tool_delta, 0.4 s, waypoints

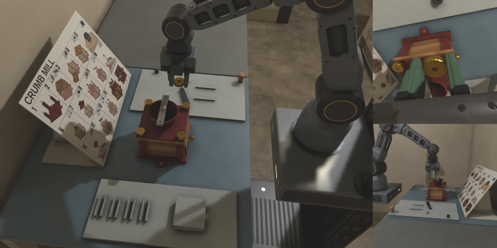R -12 598 672, 1 100 1, 99 -1 -11, 32. Base. Camera 782, 1 77 64, 100 -2 0

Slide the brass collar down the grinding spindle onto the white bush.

R410469449501499499468 B500500500
